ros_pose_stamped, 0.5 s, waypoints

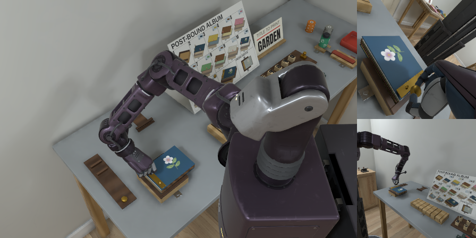R 316 -321 875, 0 0 -100, -89 46 0, 8, tips 15 24 91, 15 52 92, 5 38 53, -9 36 47, -18 35 43. Base. Camera 214 313 1895, -1 -64 -77, -100 2 0
pose: {position: {x: 0.3165, y: -0.3207, z: 0.8747}, orientation: {x: -0.519, y: 0.855, z: -0.002, w: 0.000}}
gripper: {position: 0.0082}
thumb: {thumb_x: 0.0146, thumb_y: 0.0240, thumb_z: 0.0908}
index: {index_x: 0.0150, index_y: 0.0517, index_z: 0.0919}
middle: {middle_x: 0.0055, middle_y: 0.0379, middle_z: 0.0529}
ring: {ring_x: -0.0089, ring_y: 0.0357, ring_z: 0.0467}
little: {little_x: -0.0184, little_y: 0.0350, little_z: 0.0426}
base: {forward: 0.0000, left: 0.0000, turn_left: 0.000}

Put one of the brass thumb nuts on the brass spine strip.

pose: {position: {x: 0.3049, y: -0.3215, z: 0.8738}, orientation: {x: -0.563, y: 0.826, z: 0.000, w: 0.002}}
gripper: {position: 0.0000}
thumb: {thumb_x: 0.0153, thumb_y: 0.0305, thumb_z: 0.0882}
index: {index_x: 0.0161, index_y: 0.0448, index_z: 0.0894}
middle: {middle_x: 0.0055, middle_y: 0.0380, middle_z: 0.0529}
ring: {ring_x: -0.0091, ring_y: 0.0359, ring_z: 0.0464}
little: {little_x: -0.0180, little_y: 0.0350, little_z: 0.0426}
